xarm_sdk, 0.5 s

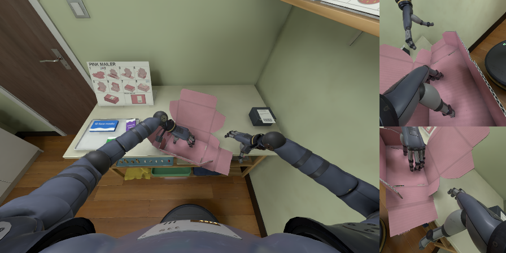R 438 -240 852, -10 7 -99, 91 40 -6, 96, tips 37 -21 115, 22 132 106, 4 133 109, -13 130 105, -30 124 84. L 505 38 796, 1 -2 -100, 16 99 -1, 89, tips 13 7 125, 21 -97 127, 4 -97 124, -12 -102 121, -28 -100 105. Base. Head 0 52. Camera 123 1 1450, 62 0 -79, 0 -100 0
right.set_servo_cartesian([437.8, -240.2, 852.1, -176.3, -5.7, 113.3])
right.set_gripper_position(850)
right.move_thumb(37.3, -21.3, 115.1)
right.move_index(22.2, 131.6, 106.5)
right.move_middle(4.1, 133.1, 109.5)
right.move_ring(-12.9, 130.3, 105.3)
right.move_little(-30.5, 124.4, 84.2)
left.set_servo_cartesian([504.7, 38.3, 795.8, -179.2, 0.6, 170.6])
left.set_gripper_position(785)
left.move_thumb(13.2, 6.6, 124.5)
left.move_index(20.9, -97.3, 126.8)
left.move_middle(4.4, -96.8, 124.5)
left.move_ring(-12.5, -102.1, 121.5)
left.move_little(-27.7, -100.1, 104.6)
base.move(0.0, 0.0, 0.0)
head.move(-0.1, 52.0)

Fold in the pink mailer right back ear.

right.set_servo_cartesian([438.8, -240.5, 851.3, -176.2, -5.8, 113.3])
right.set_gripper_position(266)
right.move_thumb(60.3, 101.9, 74.0)
right.move_index(26.5, 142.8, 97.9)
right.move_middle(4.1, 153.0, 102.5)
right.move_ring(-17.3, 144.8, 98.1)
right.move_little(-39.3, 123.2, 85.0)
left.set_servo_cartesian([502.1, 38.7, 786.5, -180.4, -0.1, 170.6])
left.set_gripper_position(825)
left.move_thumb(14.9, 6.3, 125.1)
left.move_index(20.4, -100.5, 125.6)
left.move_middle(4.1, -103.1, 125.3)
left.move_ring(-12.4, -101.9, 121.4)
left.move_little(-28.0, -101.3, 103.5)
base.move(-0.1, 0.0, 0.0)
head.move(-0.2, 51.9)
